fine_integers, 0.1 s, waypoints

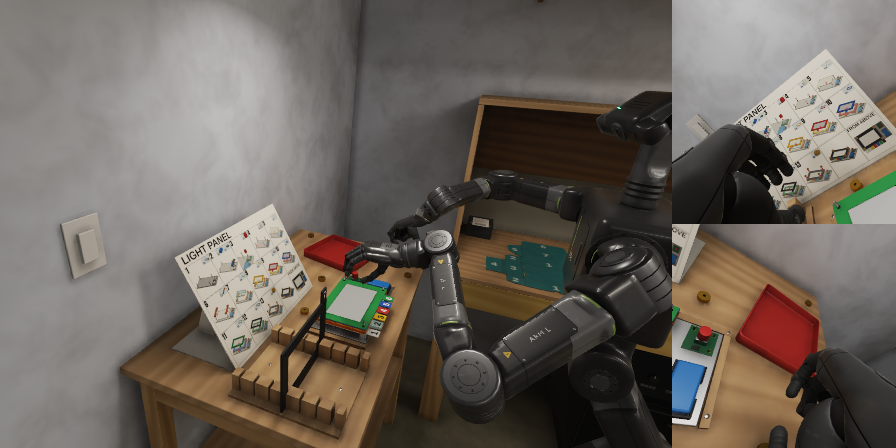R 525 -160 121, 1 0 -100, 97 -25 1, 18, tips 17 24 107, 17 70 107, 6 43 74, -10 41 66, -22 39 59. L 535 186 185, 51 8 -86, -85 -13 -51, 29, tips 15 -25 125, 21 -70 126, 4 -68 125, -12 -68 122, -27 -69 109. Base. Camera 217 967 656, 41 -83 -37, -88 -47 6
52476,-15985,12075,24816,19172,36,1776,1691,2385,10672,1691,6989,10737,647,4332,7373,-965,4062,6588,-2165,3937,5926,53450,18568,18526,-20443,17513,-4863,2933,1498,-2465,12451,2080,-6992,12565,400,-6805,12531,-1229,-6786,12169,-2733,-6946,10912,0,0,0

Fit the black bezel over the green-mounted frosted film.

52471,-16040,12034,24808,19163,69,1913,1706,2401,10672,1650,6988,10727,648,4382,7337,-969,4057,6527,-2145,3940,5935,55119,23974,20526,-21954,19084,-2725,2439,1499,-2621,12450,2080,-6567,12559,400,-6554,12528,-1229,-6452,12167,-2731,-6715,10913,13,-14,9
